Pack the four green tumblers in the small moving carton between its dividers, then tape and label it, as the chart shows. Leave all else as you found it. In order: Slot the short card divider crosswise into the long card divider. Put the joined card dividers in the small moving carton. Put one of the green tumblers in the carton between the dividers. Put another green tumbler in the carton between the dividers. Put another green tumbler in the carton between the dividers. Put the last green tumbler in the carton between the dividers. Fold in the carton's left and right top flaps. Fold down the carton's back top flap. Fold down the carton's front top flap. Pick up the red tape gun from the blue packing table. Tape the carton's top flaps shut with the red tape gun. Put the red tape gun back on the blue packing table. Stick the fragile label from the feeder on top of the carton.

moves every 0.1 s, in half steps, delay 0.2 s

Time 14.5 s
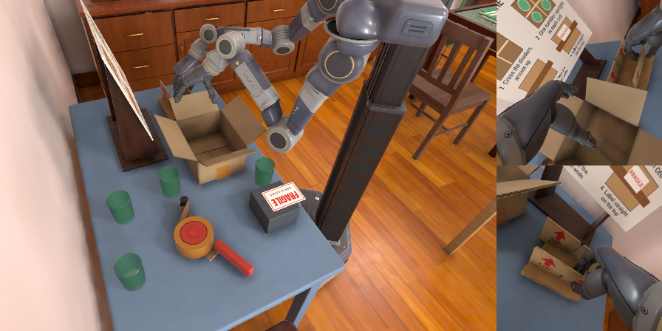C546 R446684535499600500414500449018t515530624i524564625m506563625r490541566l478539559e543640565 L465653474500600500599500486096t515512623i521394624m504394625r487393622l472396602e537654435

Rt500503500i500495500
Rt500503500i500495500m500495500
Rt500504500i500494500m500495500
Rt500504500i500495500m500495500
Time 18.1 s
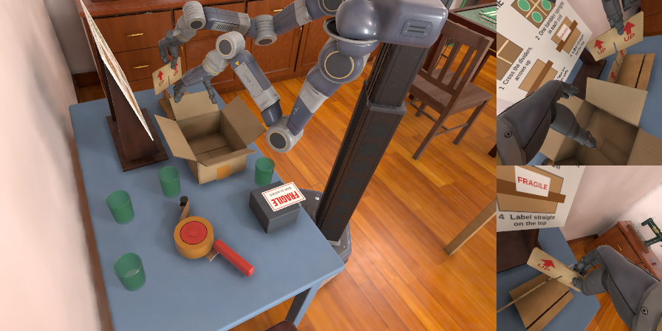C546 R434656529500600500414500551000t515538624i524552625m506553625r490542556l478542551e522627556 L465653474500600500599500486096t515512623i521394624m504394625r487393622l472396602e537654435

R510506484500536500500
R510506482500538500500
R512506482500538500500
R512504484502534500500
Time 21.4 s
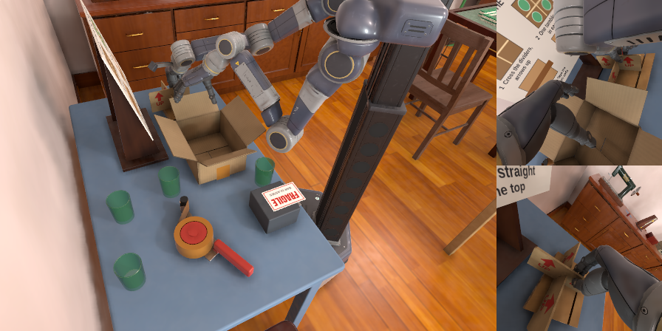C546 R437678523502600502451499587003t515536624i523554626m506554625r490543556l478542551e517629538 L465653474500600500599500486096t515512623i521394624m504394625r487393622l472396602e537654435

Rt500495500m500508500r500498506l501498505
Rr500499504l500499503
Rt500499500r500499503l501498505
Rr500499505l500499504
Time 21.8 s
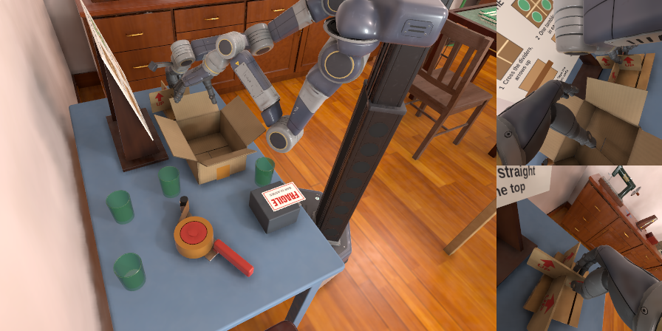C546 R437678523502600502451499587018t515530624i523563626m506563625r490541559l478541554e517629538 L465653474500600500599500486096t515512623i521394624m504394625r487393622l472396602e537654435

hold
Rr500500504
R502482500500496500500l501500501
R500452500500492500500
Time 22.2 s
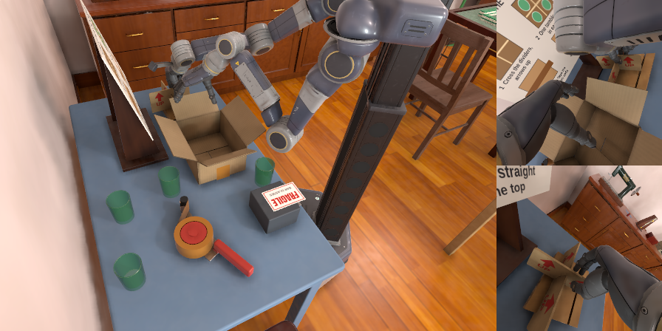C546 R437678523502600502451499587019t515530624i523564626m506564625r490540565l478539558e517629538 L465653474500600500599500486096t515512623i521394624m504394625r487393622l472396602e537654435

R498446502500486500500
R498466502500474500500
R496484501498466500500e509502533
R494492501498464500500
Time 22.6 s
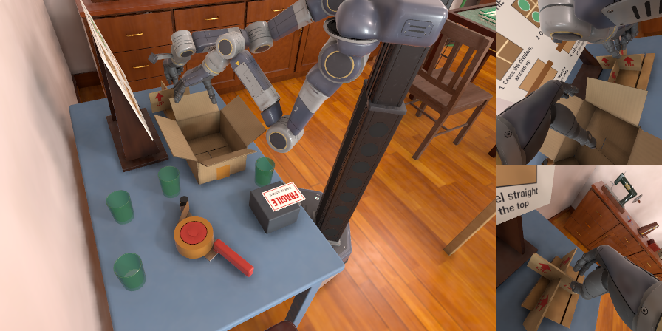C546 R436670523502600503444499583019t515530624i523564626m506564625r490540566l479539559e517628540 L465653474500600500599500486096t515512623i521394624m504394625r487393622l472396602e537654435

R493494503500466502500
R496498501498466502500
R496498501498464500500
R495498503500464500500
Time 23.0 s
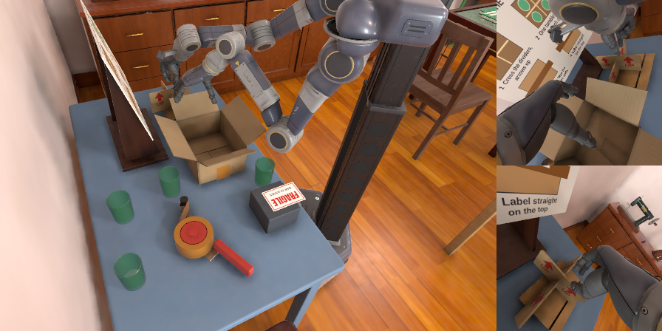C546 R434669524501600502424500565019t515530624i523564626m506564625r490540566l479539559e520629547 L465653474500600500599500486096t515512623i521394624m504394625r487393622l472396602e537654435

R495498503500466502500
R496498501498466502500
R494498501498466500500
R493500503500466500500
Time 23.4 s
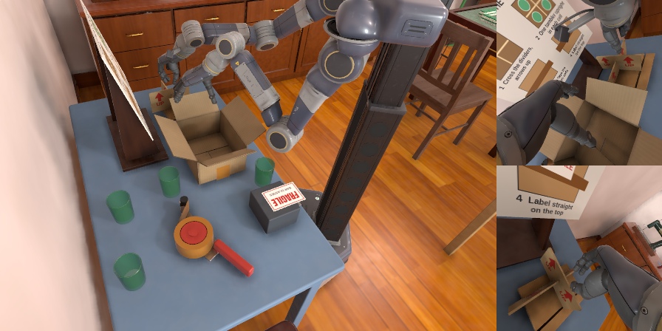C546 R433669524501600502409500542019t515530624i523564626m506564625r490540566l479539559e523631552 L465653474500600500599500486096t515512623i521394624m504394625r487393622l472396602e537654435

R495498503500464500500e508494522
R496498501498464500500
R493498503498466502500
R495500503498466502500
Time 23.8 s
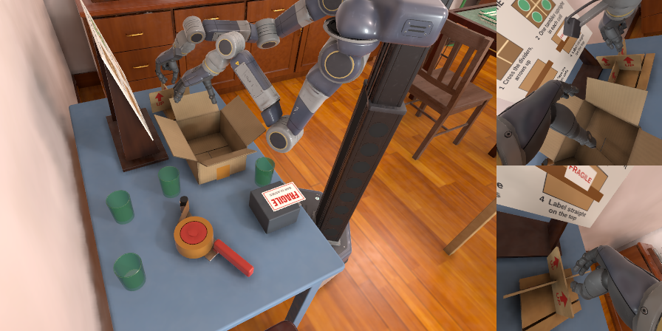C546 R431669525501600502401501516019t515530624i523564626m506564625r490540566l479539559e525631557 L465653474500600500599500486096t515512623i521394624m504394625r487393622l472396602e537654435

R496500501498466500500
R496502501500464500500
R496504501500464500500
R496506501498466500500
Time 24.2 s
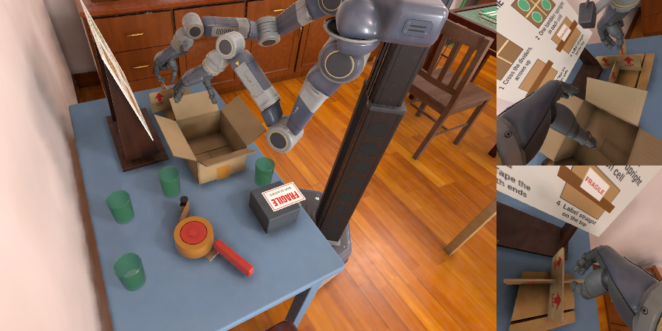C546 R429669525501600500401501486019t515530624i523564626m506564625r490540566l479539559e526629560 L465653474500600500599500486096t515512623i521394624m504394625r487393622l472396602e538654435

R496508501500466502500
R498516500500464502500
R500528498500468500500
R502540498500474500500e493496494
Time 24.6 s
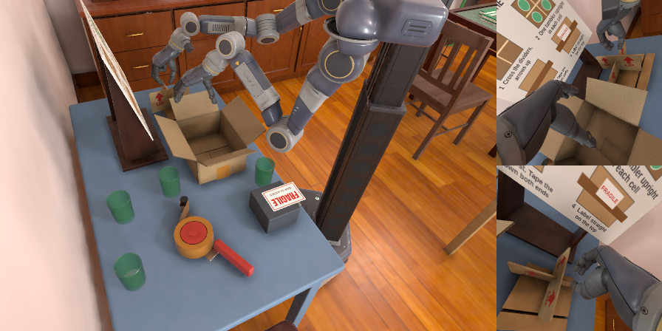C546 R428672526500600500408500460019t515530624i523564626m506564625r490540566l479539559e525628560 L465653474500600500599500486096t515512623i521394624m504394625r487393622l472396602e538654435

R504546499500484500500
R504550501500492500500
R502538498
R502518498
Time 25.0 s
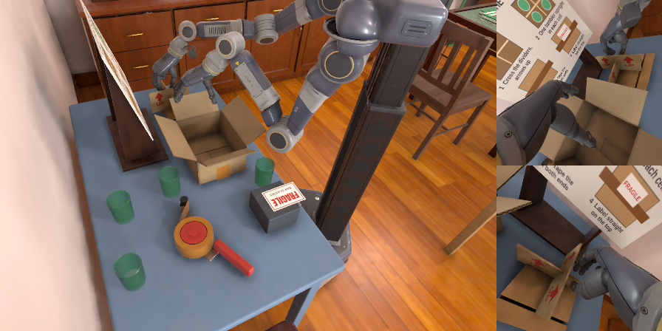C546 R428682526501600500415500448019t515530624i523564626m506564625r490540566l479539559e524628559 L465653474500600500599500486096t515512623i521394624m504394625r487393622l472396602e537654435

hold
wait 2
Rt500505500i501494500m500495500
hold
Rt500505500i500494500m500495500
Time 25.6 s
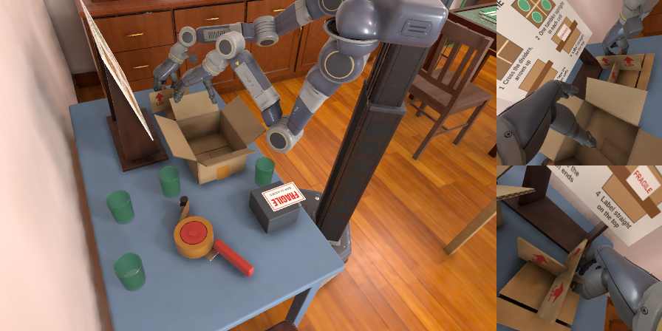C546 R428684526500600500415500448019t515530624i523564626m506564625r490540566l479539559e524629558 L465653474500600500599500486096t515512623i521394624m504394625r487393622l472396602e537654435

Rt500504500i500494500m500495500
Rt500504500i500494500m500495500
Rt500504500i500493500m500495500
Rt500504500m500495500
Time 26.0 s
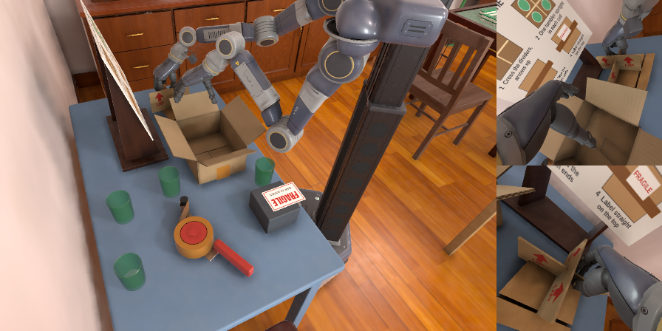C546 R428684526501600500415500448005t515536624i524556626m506557625r490540566l479539559e524629558 L465653474500600500599500486096t515512623i521394624m504394625r487393622l472396602e537654435

Rt500503499i499497499m500499499
Rt501509497i498495498m500498498r500500498l500500499
Rt502515494i498493497m500496497r500500497l500500497
Rm500495497
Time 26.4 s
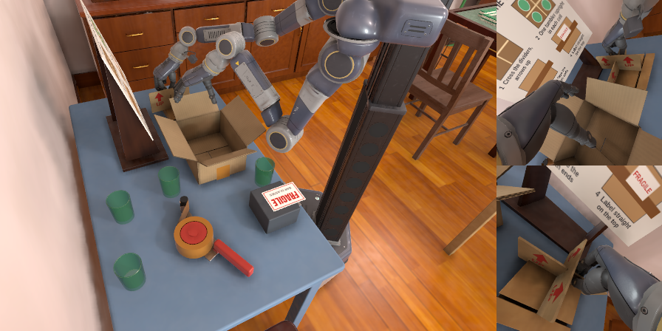C546 R428684526500600500415500448001t515537625i524553626m506553626r490540566l479539559e524629558 L465653474500600500599500486096t515512623i521394624m504394625r487393622l472396602e537654435

Rt501514495i498491496m499494497r500500497l501500498
Rr500500497l501501498
Rl501501498
Ri497491497r500500497l500500498
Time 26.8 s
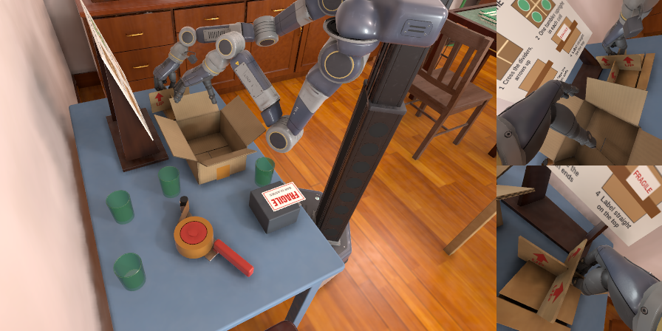C546 R428684526500600500415500448000t515539624i525553626m506553625r490540562l479540556e524629558 L465653474500600500599500486096t515512623i521394624m504394625r487393622l472396602e537654435

R502488498l500500498
R502470498m500495498r500501497l500500498
R503458507
R504456521l500501498
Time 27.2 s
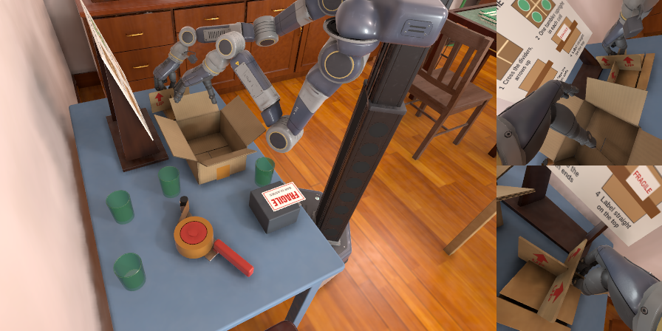C546 R428683526501600500415500448000t515538624i524553626m506553624r490540559l479540553e524628558 L465653474500600500599500486096t515512623i521394624m504394625r487393622l472396602e537654435

R505460536r500501499
R503466552
R504466558
R506464560m500494497r499501499l500501500
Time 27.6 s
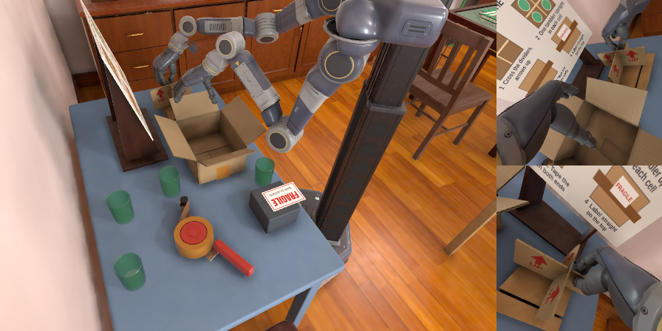C546 R428675530500600500415500448000t515538624i524552626m506553625r490541557l479541551e525627561 L465653474500600500599500486096t515512623i521394624m504394625r487393622l472396602e537654435

R506448550e500474527
R503426533e495466525
R502410519e490462520
R501404513e486460516
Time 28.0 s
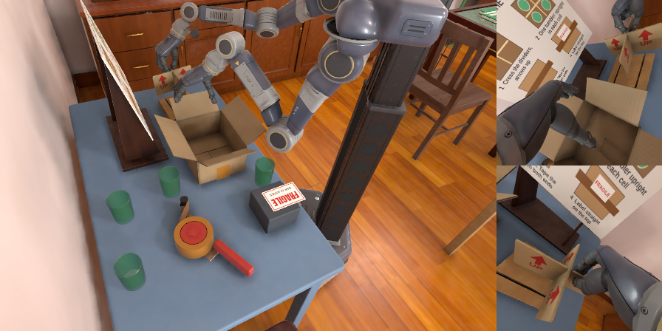C546 R429664544500600500415500448000t515538624i524552626m506553625r490542556l478542551e526621569 L465653474500600500599500486096t515512623i521394624m504394625r487393622l472396602e537654435

R501404513e485454515
R502406511
R502428509
R504464503
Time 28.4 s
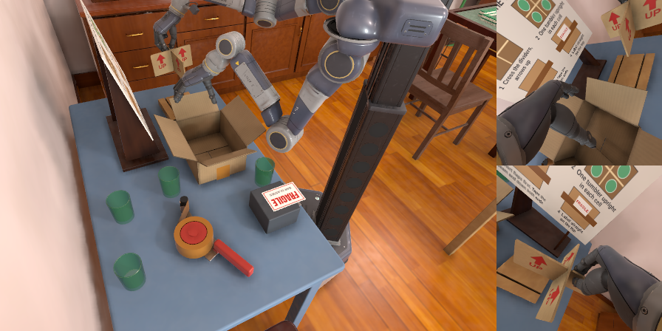C546 R429646547500600500415500448000t515538624i524552626m506553625r490542556l478542551e524615572 L465653474500600500599500486096t515512623i521394624m504394625r487393622l472396602e537654435

hold
hold
hold
Rt503514495r500501499
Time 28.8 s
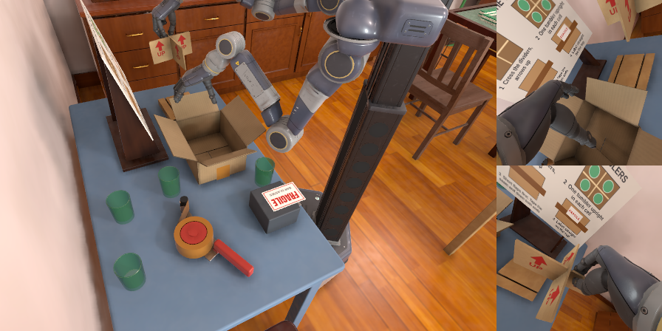C546 R429637548500600500415500448000t515538624i524552626m506553625r490542556l478542551e522610573 L465653474500600500599500486096t515512623i521394624m504394625r487393622l472396602e537654435

hold
R503500496
hold
hold
hold
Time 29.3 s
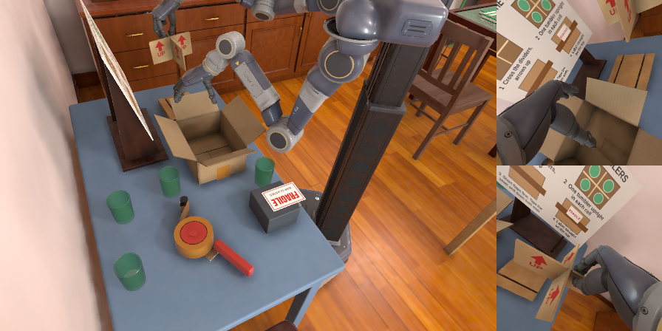C546 R429637548501600500415500448000t515538624i524552626m506553625r490543556l478542551e522610573 L465653474500600500599500486096t515512623i521394624m504394625r487393622l472396602e537654435

R513470478500502502500 L501488465500504500500
R526446456500504502500 L502478433500510500500
R539458431500506502500 L504474421500512500500
R548484410 L504474421500512500500
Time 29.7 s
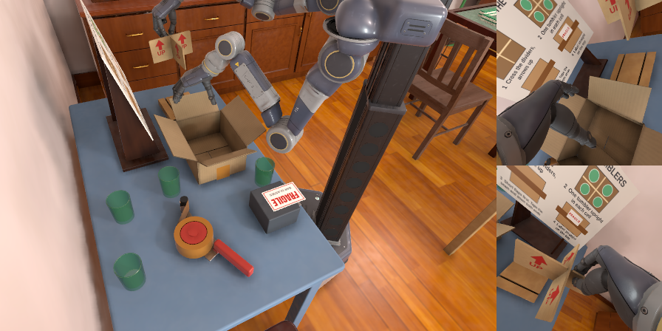C546 R430633545500600499414499448000t515538624i524552626m506553625r490543556l478542551e522610573 L465652470500600500599500483096t515512623i521394624m504394625r487393622l472396602e538654434

R551498404498502502500e508524493 L502476423500510500500
R551500404498504502500e504520491 L502476425500510500500
R553500405e499518485 L501474427500512500500
R553498403498502502500 L504474425500512500500
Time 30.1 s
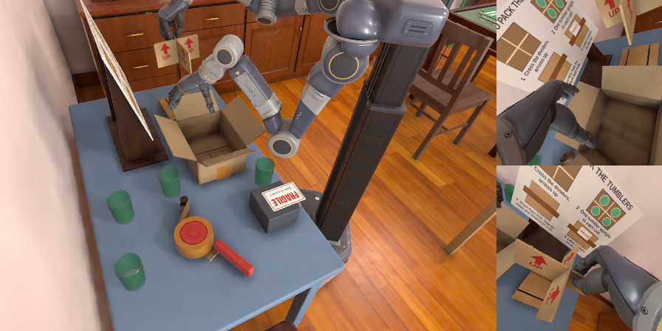C546 R442630524498600498412497452000t515538624i524552626m506553625r490543556l478542551e525615572 L466646451500600500597500474096t515512623i521394624m504394625r487393622l472396602e537654430

R551498404498502502500 L504474423500510500500
R551500404500504500500 L502474423500510500500
R551500404500504500500 L502476425500512500500
R551498404498502502500e479502465 L502478431500510500500
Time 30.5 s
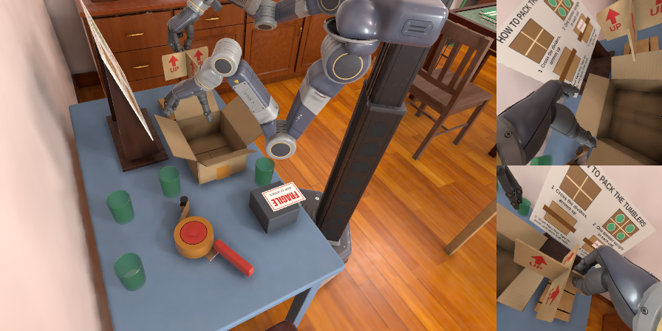C546 R452629505497600498412496453000t515538624i524552626m506553625r490543556l478542551e523618569 L466641436500600500594500467096t515512623i521394624m504394625r487393622l472396602e533653427

R552498407498502502500e475498462 L503484458500506500500
R552500407498504502500e473498453
R552502407e472498447
R550506410500502502500
